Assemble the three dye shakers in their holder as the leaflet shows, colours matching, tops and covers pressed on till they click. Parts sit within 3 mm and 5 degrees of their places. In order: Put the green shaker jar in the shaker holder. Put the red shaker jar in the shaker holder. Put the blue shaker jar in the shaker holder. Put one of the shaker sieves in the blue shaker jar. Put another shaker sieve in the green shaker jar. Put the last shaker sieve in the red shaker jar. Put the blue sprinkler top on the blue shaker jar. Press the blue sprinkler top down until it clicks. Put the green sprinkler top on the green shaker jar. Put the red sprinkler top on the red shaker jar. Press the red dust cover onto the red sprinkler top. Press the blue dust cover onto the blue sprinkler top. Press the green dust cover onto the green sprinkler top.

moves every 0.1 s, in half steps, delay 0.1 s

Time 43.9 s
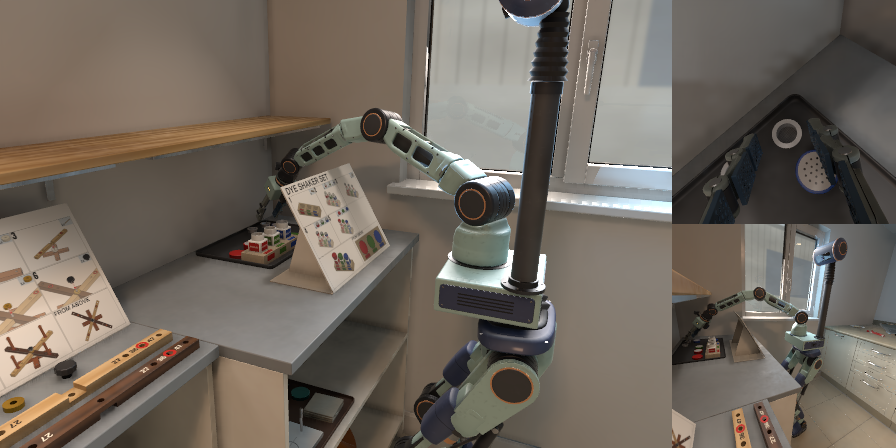C517 R440621681461575553581500559053e532535594

R491520515
R488522518
R489522515
R491516510
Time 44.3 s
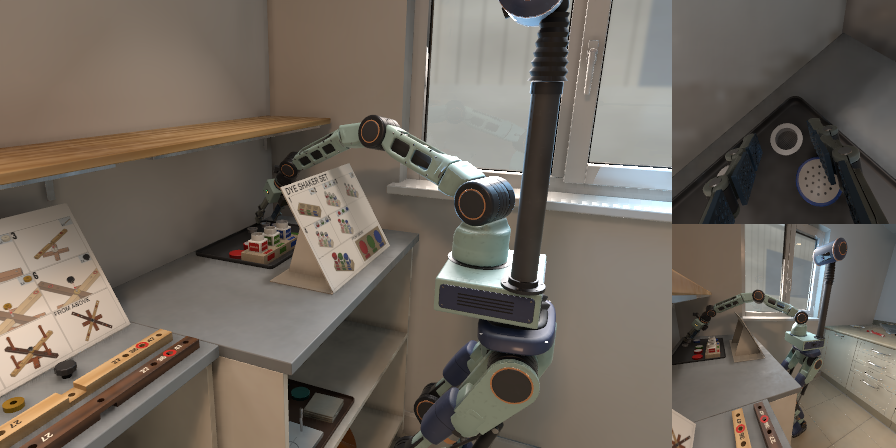C517 R438624683461576553581500559053e531541595

R496506506
R499502503
hold
R500500500500500500480
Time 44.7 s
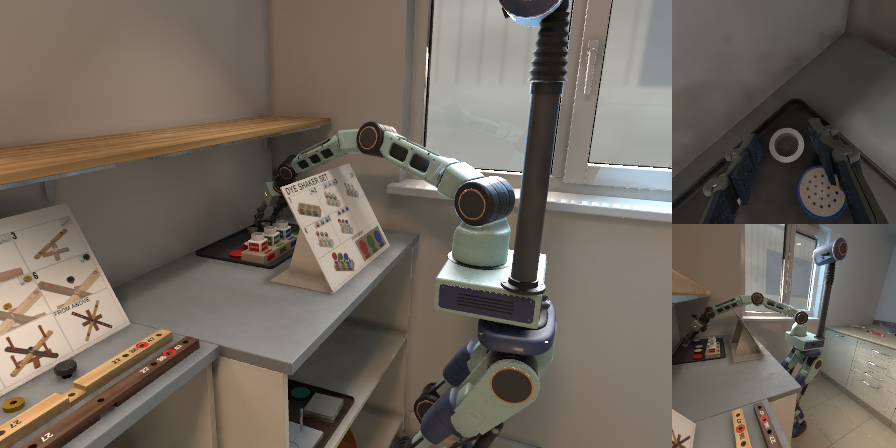C517 R437626685461575553581500559053e530545596

hold
hold
hold
R500498500
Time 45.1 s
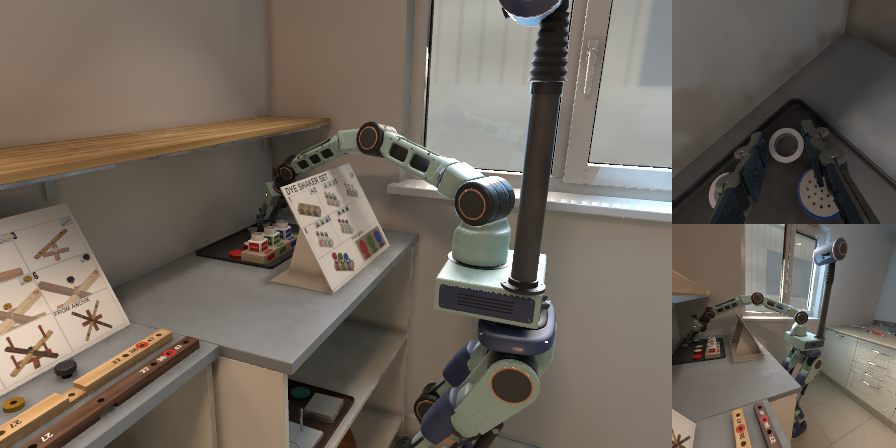C517 R437626685461575553581500559036e530545596

R501486497
R501474491
R506464467501504502500
R510462441503510501500
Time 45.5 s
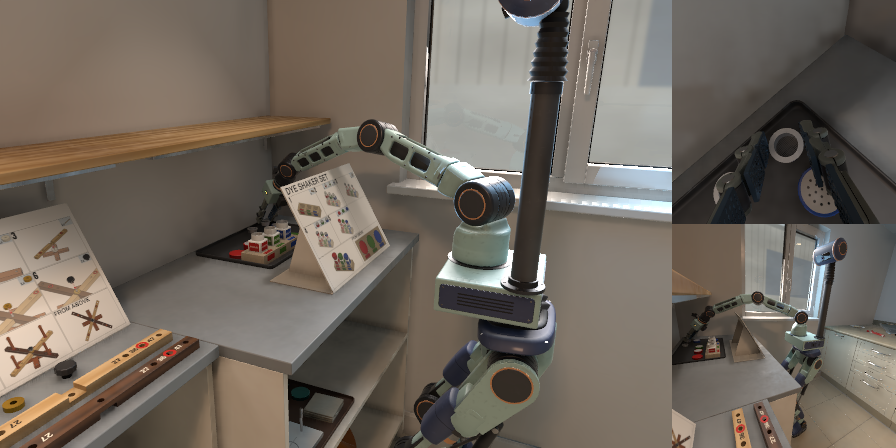C517 R437624684461575553581500559036e530542596

R515458418502516499500
R521460406502518499500
R523464401502520499500
R524466398502524499500
